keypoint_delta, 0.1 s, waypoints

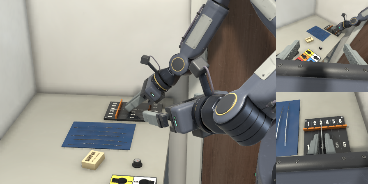R -39 677 1335, -74 66 10, 13 0 99, 14. L 65 421 820, -41 34 85, 89 -8 46, 110. Camera 707, -1 43 90, 100 2 0

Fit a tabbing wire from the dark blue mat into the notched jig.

R500501499500498501500498501 L501500500
